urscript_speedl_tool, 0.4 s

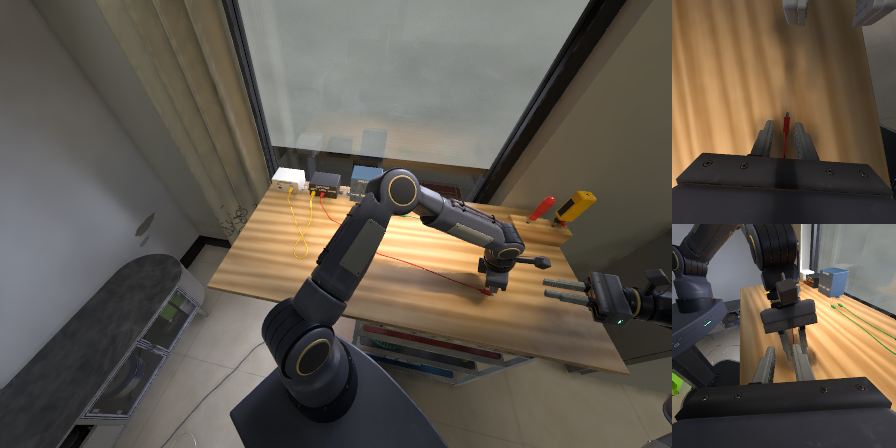R 548 539 261, -84 34 42, 45 1 89, 24. L 485 638 323, 37 93 -3, -43 14 -89, 29. Base. Camera 703, 0 74 67, 100 0 0

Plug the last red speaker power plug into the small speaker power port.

speedl(in_tool([0.000, 0.000, -0.001, 0.00, 0.00, 0.00]), a=5) # right
rq_move(199) # right
speedl(in_tool([-0.002, 0.001, 0.006, 0.00, 0.00, 0.00]), a=5) # left
rq_move(188) # left
set_base([0.000, 0.000, 0.000])
